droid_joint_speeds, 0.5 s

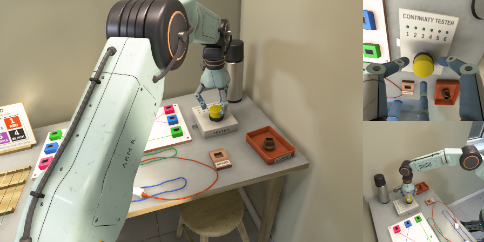R joints -4 39 63 -1 67 76, 606 48 96, 0 0 -100, 31 -95 -1, 66, tips 0 -40 146, 35 21 146, -36 21 146. Torso joints 153. Base. Camera -18 -203 554, 67 43 -60, 46 -88 -12

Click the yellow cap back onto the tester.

[-0.01, -0.60, 0.81, -0.03, -0.66, 0.03, 0.54, 0.000, 0.000, 0.000, 0.000, 0.000, 0.000, 0.000, 0.000, 0.000, 0.000, 0.000, 0.000, 0.000]
